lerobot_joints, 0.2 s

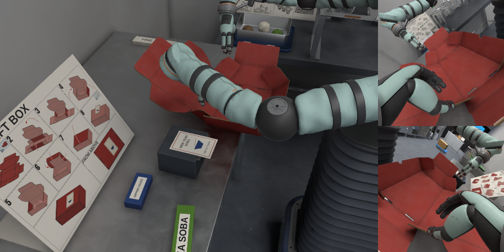R joints 62 44 -35 68 133 -108 -23, 547 -196 929, -15 1 -99, 3 100 0, 28, tips 13 19 104, 18 60 105, 4 60 105. L joints 72 37 -50 62 135 -98 -27, 557 108 929, -16 0 -99, 3 100 0, 28, tips 13 -19 105, 17 -60 105, 4 -59 105. Torso joints 244. Base. Camera 356 907 1556, 22 -71 -67, -96 -29 -1
{"right_j1.pos": 61.6, "right_j2.pos": 44.2, "right_j3.pos": -34.7, "right_j4.pos": 67.8, "right_j5.pos": 132.9, "right_j6.pos": -108.5, "right_j7.pos": -23.2, "right_grip.pos": 35, "right_thumb_x.pos": 13.0, "right_thumb_y.pos": 18.9, "right_thumb_z.pos": 104.4, "right_index_x.pos": 17.5, "right_index_y.pos": 59.5, "right_index_z.pos": 104.9, "right_middle_x.pos": 3.8, "right_middle_y.pos": 59.5, "right_middle_z.pos": 104.9, "left_j1.pos": 72.1, "left_j2.pos": 37.5, "left_j3.pos": -49.7, "left_j4.pos": 61.7, "left_j5.pos": 134.6, "left_j6.pos": -98.1, "left_j7.pos": -27.0, "left_grip.pos": 35, "left_thumb_x.pos": 12.8, "left_thumb_y.pos": -18.7, "left_thumb_z.pos": 104.6, "left_index_x.pos": 17.5, "left_index_y.pos": -59.8, "left_index_z.pos": 105.1, "left_middle_x.pos": 3.6, "left_middle_y.pos": -59.5, "left_middle_z.pos": 104.9, "t1.pos": 244.2, "forward.pos": 0.0, "left.pos": 0.0, "turn_left.pos": 0.0}

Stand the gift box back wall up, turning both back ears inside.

{"right_j1.pos": 61.6, "right_j2.pos": 44.1, "right_j3.pos": -34.7, "right_j4.pos": 67.6, "right_j5.pos": 132.9, "right_j6.pos": -108.5, "right_j7.pos": -23.2, "right_grip.pos": 35, "right_thumb_x.pos": 13.2, "right_thumb_y.pos": 18.5, "right_thumb_z.pos": 104.5, "right_index_x.pos": 17.5, "right_index_y.pos": 59.7, "right_index_z.pos": 104.8, "right_middle_x.pos": 3.8, "right_middle_y.pos": 59.5, "right_middle_z.pos": 104.9, "left_j1.pos": 71.9, "left_j2.pos": 37.6, "left_j3.pos": -49.7, "left_j4.pos": 62.1, "left_j5.pos": 134.1, "left_j6.pos": -97.7, "left_j7.pos": -27.2, "left_grip.pos": 35, "left_thumb_x.pos": 13.0, "left_thumb_y.pos": -18.7, "left_thumb_z.pos": 104.6, "left_index_x.pos": 17.5, "left_index_y.pos": -60.0, "left_index_z.pos": 105.8, "left_middle_x.pos": 3.6, "left_middle_y.pos": -59.5, "left_middle_z.pos": 105.4, "t1.pos": 244.2, "forward.pos": 0.2, "left.pos": 0.1, "turn_left.pos": 0.0}
